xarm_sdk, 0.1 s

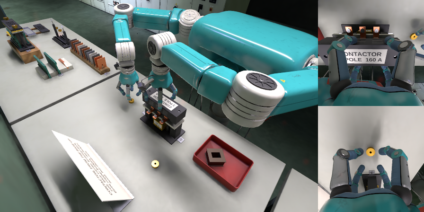R 384 -273 57, -1 0 -100, -77 64 1, 49, tips 0 -31 123, 32 0 123, 0 31 123, -32 0 123. L 358 -91 144, 1 0 -100, 80 -60 0, 79, tips 0 48 123, 48 0 123, 0 -45 123, -45 0 123. Base. Camera 670 288 588, -45 -55 -70, -79 61 3
right.set_servo_cartesian([384.1, -273.4, 56.7, 179.5, -0.6, -129.5])
right.set_gripper_position(330)
right.move_thumb(0.0, -31.2, 122.8)
right.move_index(31.7, 0.0, 122.9)
right.move_middle(0.0, 31.1, 122.7)
right.move_ring(-31.6, 0.0, 122.7)
left.set_servo_cartesian([357.8, -90.7, 144.1, 179.8, -0.3, 53.3])
left.set_gripper_position(530)
left.move_thumb(0.0, 47.6, 123.0)
left.move_index(47.8, 0.0, 123.1)
left.move_middle(0.0, -44.5, 123.0)
left.move_ring(-45.1, 0.0, 122.8)
base.move(0.0, 0.0, 0.0)

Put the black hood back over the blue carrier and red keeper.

right.set_gripper_position(333)
right.move_thumb(0.0, -31.5, 122.9)
right.move_index(31.8, 0.0, 122.9)
right.move_middle(0.0, 31.5, 122.8)
right.move_ring(-31.2, 0.0, 122.9)
left.set_servo_cartesian([357.4, -90.9, 139.7, 179.8, -0.4, 53.3])
left.set_gripper_position(431)
left.move_thumb(1.0, 31.5, 121.0)
left.move_index(19.8, -3.0, 117.2)
left.move_middle(8.0, -16.5, 116.0)
left.move_ring(-23.1, -3.0, 117.8)
